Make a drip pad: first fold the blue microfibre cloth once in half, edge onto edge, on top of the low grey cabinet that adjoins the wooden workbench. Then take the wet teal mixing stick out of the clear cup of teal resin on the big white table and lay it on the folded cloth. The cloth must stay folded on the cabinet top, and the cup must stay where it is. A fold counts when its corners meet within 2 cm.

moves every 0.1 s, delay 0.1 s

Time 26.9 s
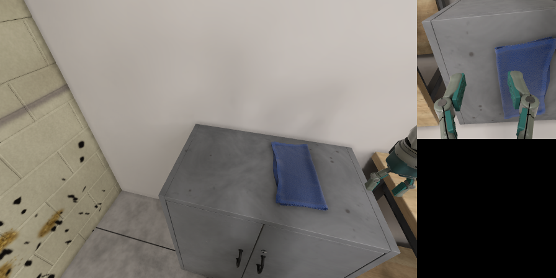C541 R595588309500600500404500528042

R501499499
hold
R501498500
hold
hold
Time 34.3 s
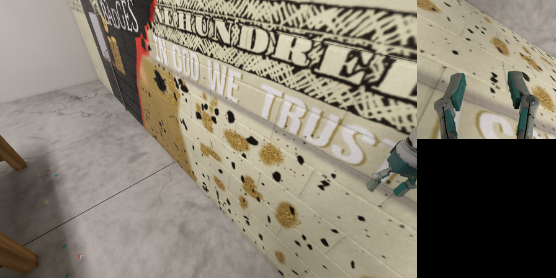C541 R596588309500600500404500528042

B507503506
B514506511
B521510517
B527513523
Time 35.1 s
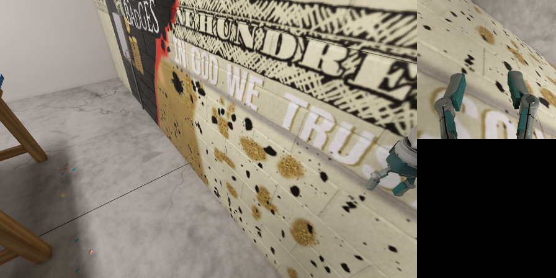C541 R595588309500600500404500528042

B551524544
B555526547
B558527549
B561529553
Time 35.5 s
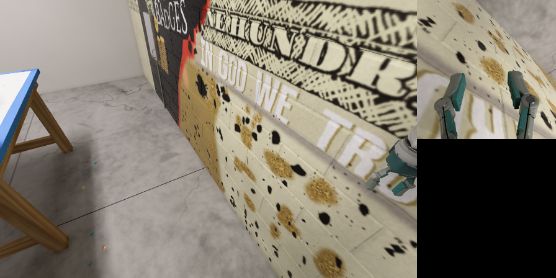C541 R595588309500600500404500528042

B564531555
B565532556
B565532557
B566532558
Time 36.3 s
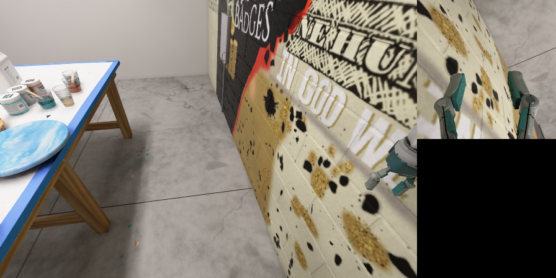C541 R595588309500600500404500528042

B559529551
B557528549
B553525545
B548523542
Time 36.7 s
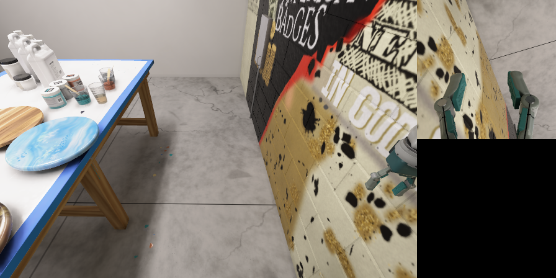C541 R596588309500600500404500528042

B544520539
B540518534
B535515529
B529513525
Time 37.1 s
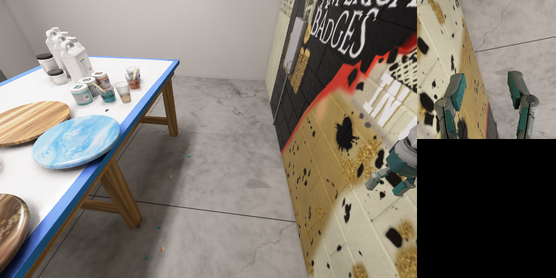C541 R596588309500600500404500528042

B523511520
B517508515
B511505509
B505502504
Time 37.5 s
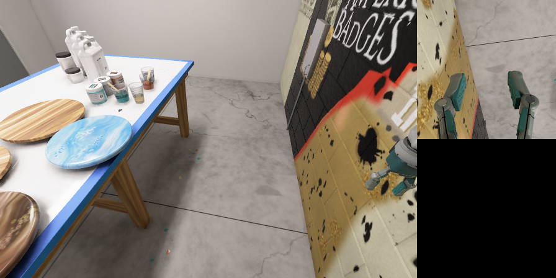C541 R596588309500600500404500528042

B504499504
B508496509
B517493516
B525490522
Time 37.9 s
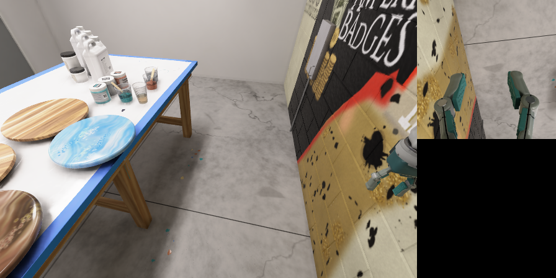C541 R596588309500600500404500528042

B533488529
B539486536
B545484542
B549483546
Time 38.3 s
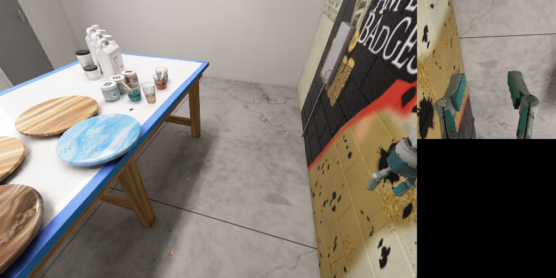C541 R596588309500600500404500528042

B554481550
B559480555
B562479558
B566478561
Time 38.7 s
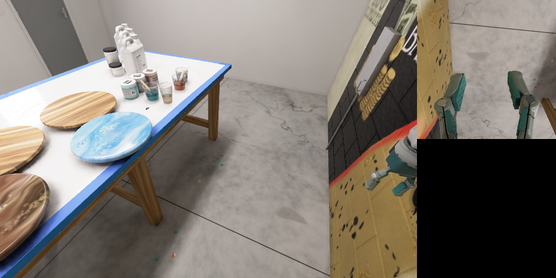C541 R596588309500600500404500528042

B567477563
B569477564
B569477564
B568478563
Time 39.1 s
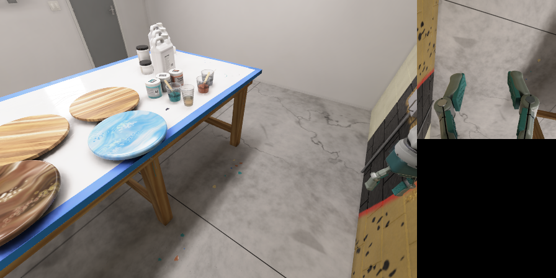C541 R596588309500600500404500528042

B566478562
B564478561
B560479557
B557481553
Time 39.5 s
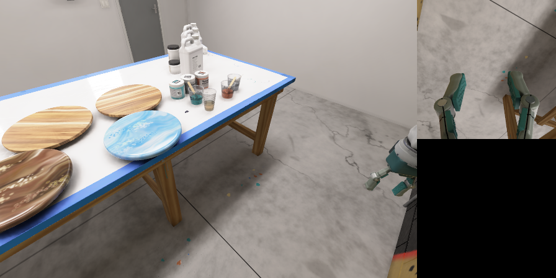C541 R596588309500600500404500528042

B552482549
B547483544
B541485539
B535487532
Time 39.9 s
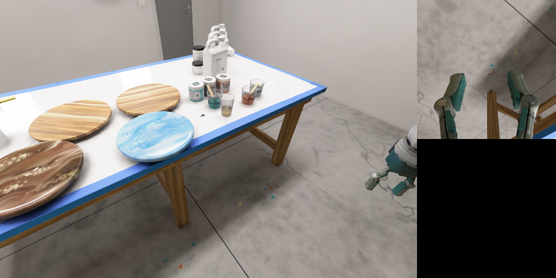C541 R595588309500600500404500528042

B528490526
B520492520
B513495513
B506497506
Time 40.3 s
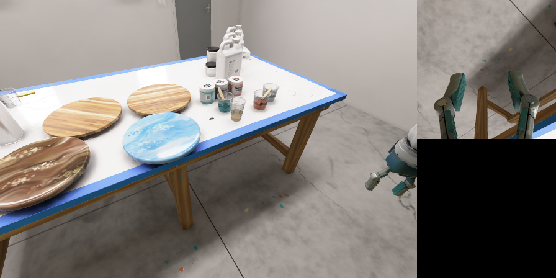C541 R595588309500600500404500528042

B504497504
B507494508
B514488514
B521481521
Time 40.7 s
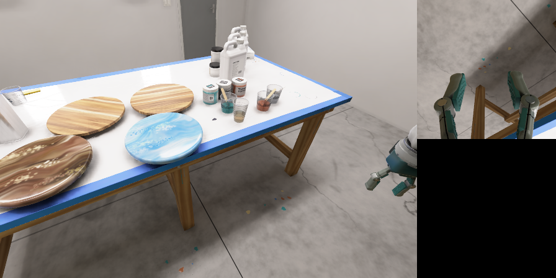C541 R596588309500600500404500528042

B528476528
B534472535
B539468540
B544465544
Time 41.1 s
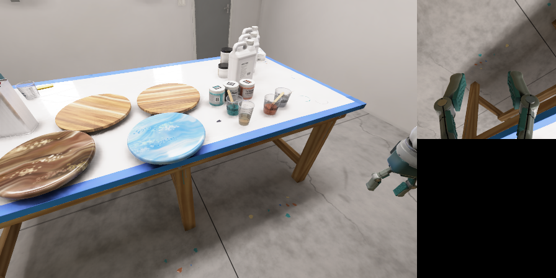C541 R596588309500600500404500528042

B547463548
B551460552
B553458554
R501499499 B555457555
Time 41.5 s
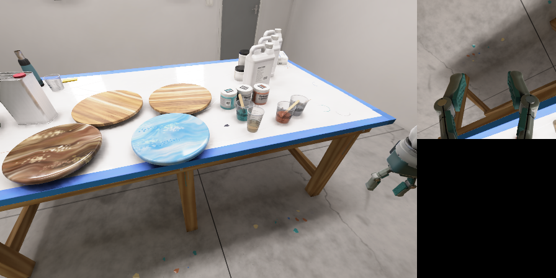C541 R596588309500600500404500528042

B556457557
B556457557
B554457555
B553458554
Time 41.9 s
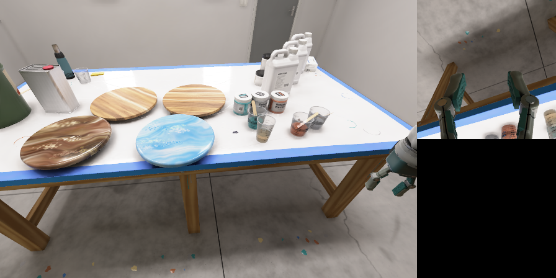C541 R596588309500600500404500528042

B550460551
B547463548
B542466543
B538470539
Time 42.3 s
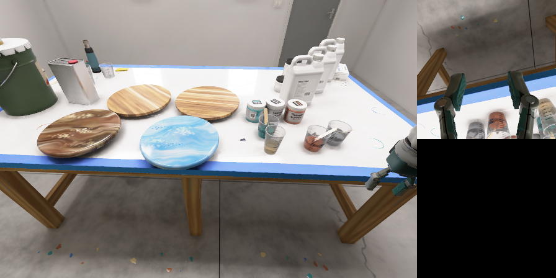C541 R596588309500600500404500528042

B532474533
B526478527
B519483521
B513488514
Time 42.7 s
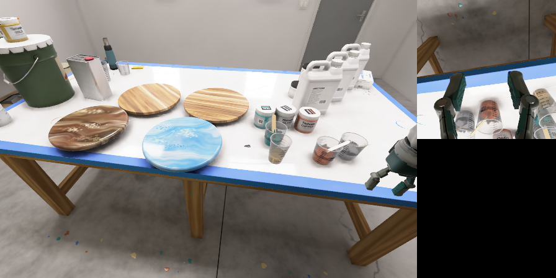C541 R595588309500600500404500528042

B507494507
hold
hold
hold
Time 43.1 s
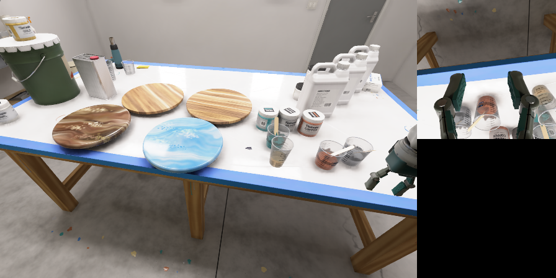C541 R595588309500600500404500528042

hold
hold
B501500500
B510501503
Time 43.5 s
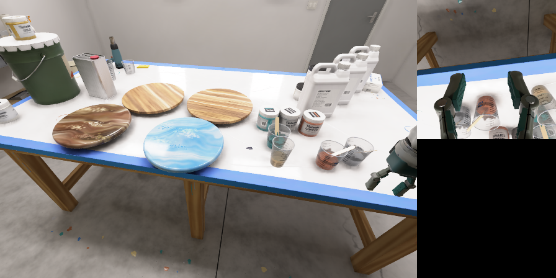C541 R596588309500600500404500528042

B524503507
B540505511
B551506515
B556506516
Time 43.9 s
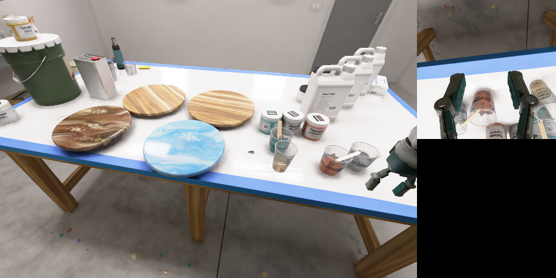C541 R596588309500600500404500528042

B556506516
B549506514
B537504512
B523503508
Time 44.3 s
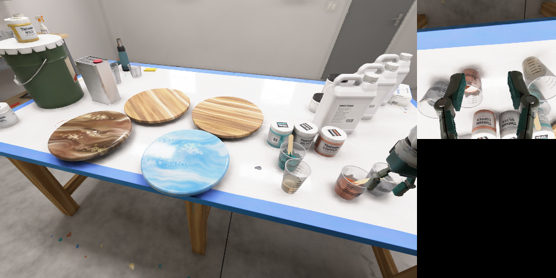C541 R596588309500600500404500528042

hold
hold
hold
hold
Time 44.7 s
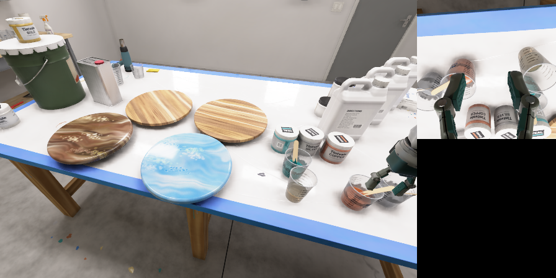C541 R596588309500600500404500528042

hold
hold
R497501512502499500500
R494503526505498499500
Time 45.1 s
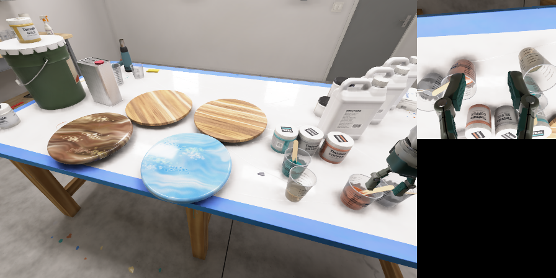C541 R596588309500600500404500528042

R491505538507497498500
R490506544509496498500
R489507547510496498500
R489507549510496498500
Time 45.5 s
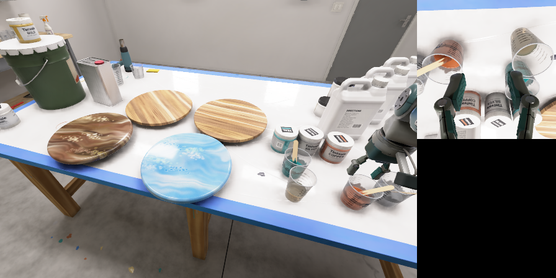C541 R592591327502599511403500524042

R489507549510496499500
R489507549510496499500
R489506548510496498500
R489507548510496498500
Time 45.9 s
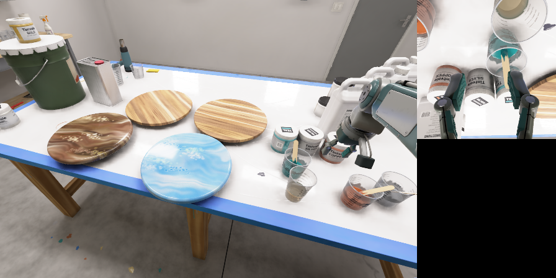C541 R587594345503597523402499519042

R489510548510496498500
R490514545509497498500
R493522539507497499500
R495528531506498499500
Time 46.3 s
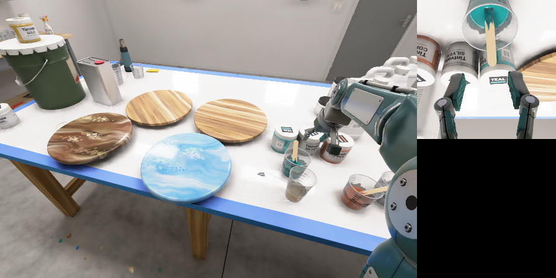C541 R582600368505593537401500513042

R498529520
R500524510
R502514503
hold
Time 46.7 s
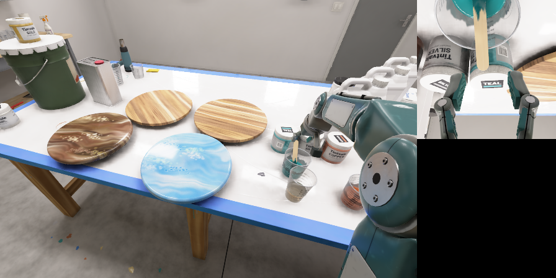C541 R581612376505591540401500511042

R501499498
hold
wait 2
R500498498
hold
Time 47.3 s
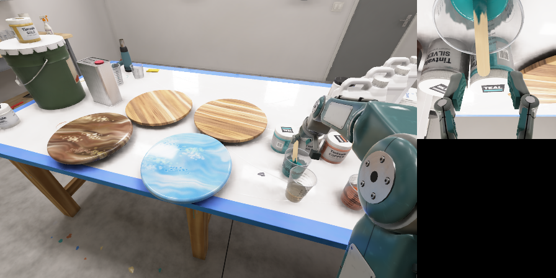C541 R582612376505591540401500511042

hold
hold
R503503506500499501500
R506509514500498501500
R506515516
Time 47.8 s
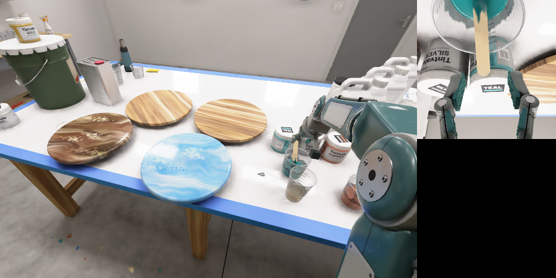C541 R583614379504591540401500510042

R503517513500499500497
R502517510
R501515507
R501508503
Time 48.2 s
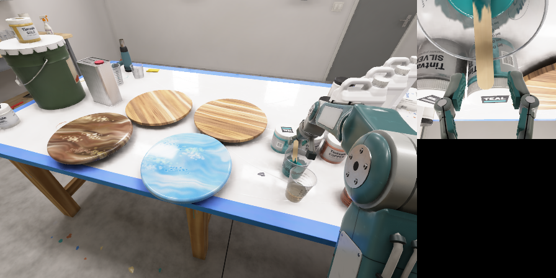C541 R584622384503592540400499509042

hold
hold
R500498499501500500479
hold
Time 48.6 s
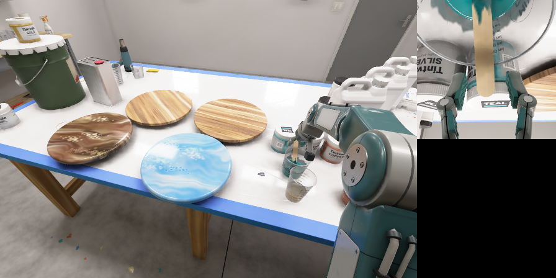C541 R584623384503591541400500509033

hold
hold
R500498498500500500491
hold
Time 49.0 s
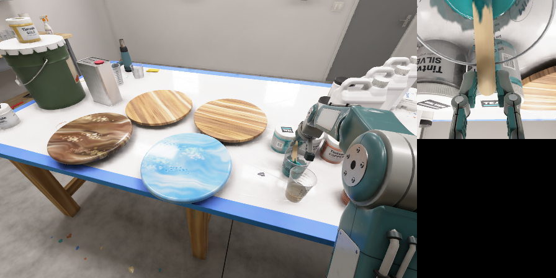C541 R584623384503591541400500509018

hold
hold
hold
hold
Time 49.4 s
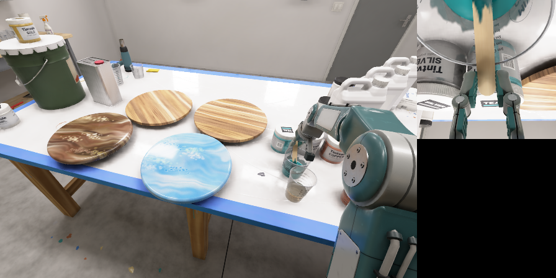C541 R584623384503591541400500509017

R501485499
R501471499
R501461499
R500459500
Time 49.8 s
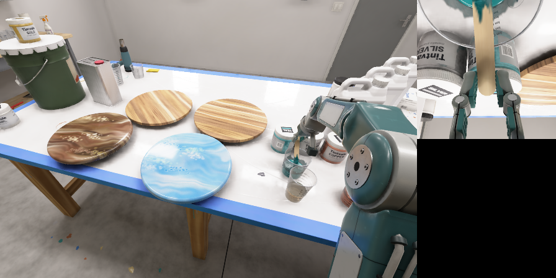C541 R584613384503591541400500509017

R500456500
R500456499500501500500
R501457497499501500500
R501459492497501500500
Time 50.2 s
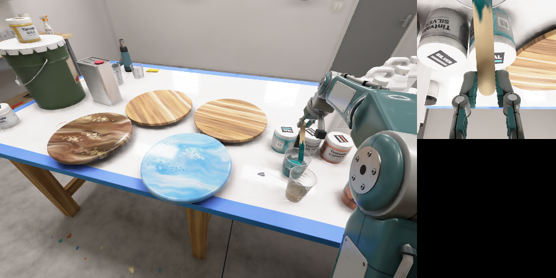C541 R584595384504591540400500510017

R500467478493501501500
R499478463489502502500
R499489453486504503500
R499496448484504503500
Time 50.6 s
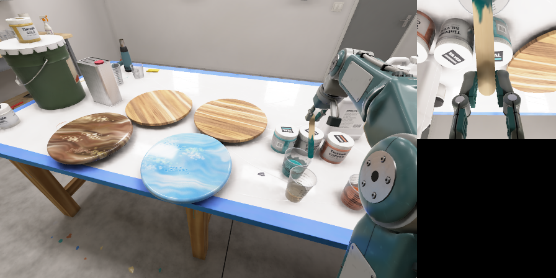C541 R583585371503596527401499513017

R499499447483504504500
R499500447482504504500
R499500447482504503500
R499499446483504503500
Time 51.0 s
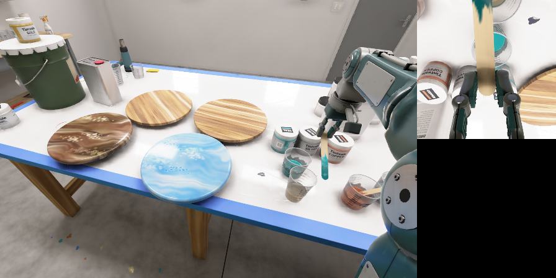C541 R583585351499600505402498519017

R499499447483504504500
R498500448483504504500
R498502452483504503500
R499505459484503503500
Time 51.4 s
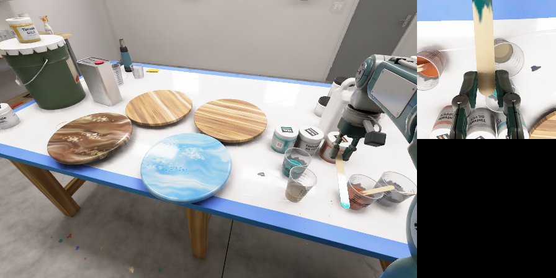C541 R582585328493598479403499526017

R500510473486503503500
R500512487490502502500
R500509495494501501500
hold
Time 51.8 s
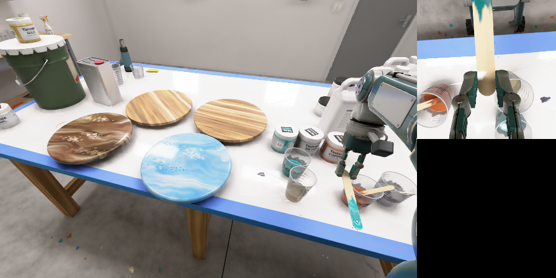C541 R581589321490593465404500529017

hold
hold
hold
hold
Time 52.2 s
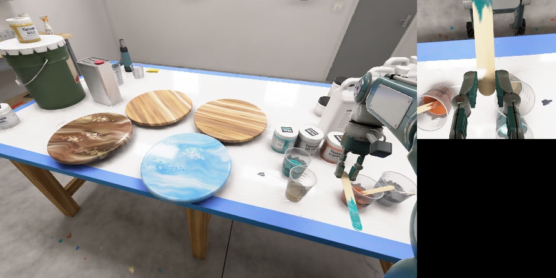C541 R581590320490593464404500529017

hold
hold
hold
hold
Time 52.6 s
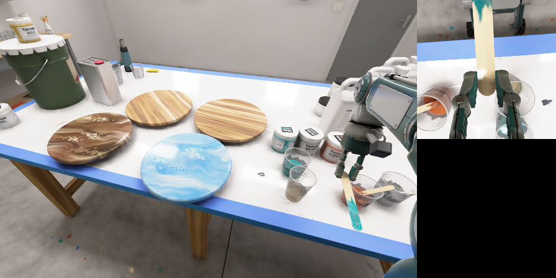C541 R581590320490593464404500529017

hold
hold
hold
B498504503
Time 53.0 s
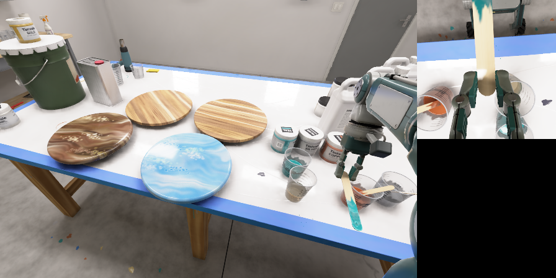C541 R581590320490593464404500529017

B497512509
B495523516
B492534522
B490543528
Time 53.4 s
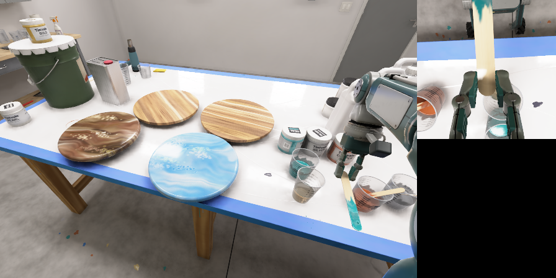C541 R580590321489593464404500529017

B488550534
B486555539
B484559542
B483563545
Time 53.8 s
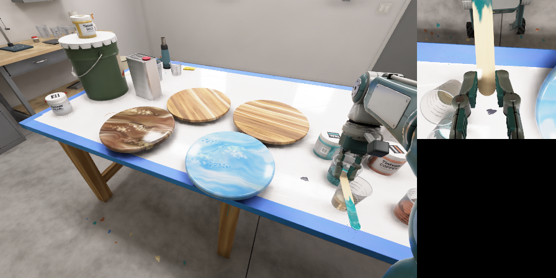C541 R580590321490593464404500529017

B483564546
B483565547
B483566548
B483564546
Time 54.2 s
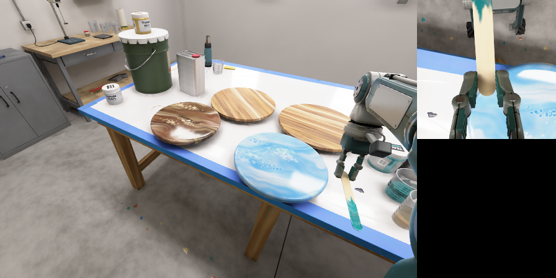C541 R581590320490593464404500529017

B484561543
B486556539
B488549535
B490541530
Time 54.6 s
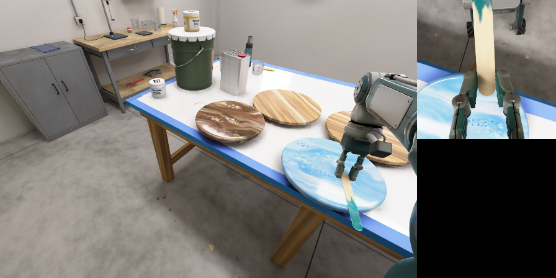C541 R582590320490593464404501529017

B492533524
B494524517
B497515511
hold
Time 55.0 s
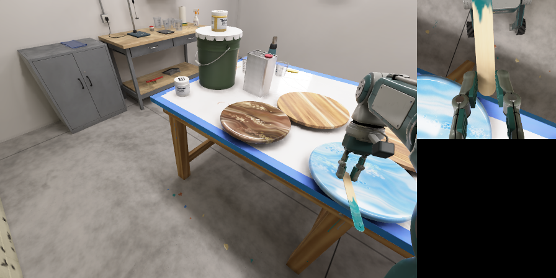C541 R583590320490593464404501529017

B503504503
B507507506
B512514511
B516521515
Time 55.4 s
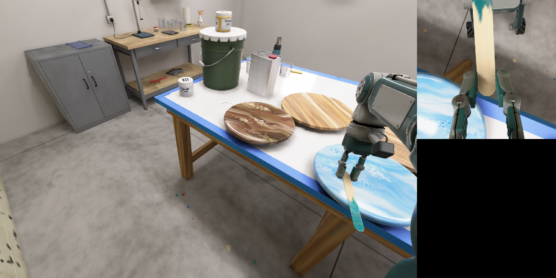C541 R581590320489593465404500529017

B520526520
B524531524
B528534527
B532538531
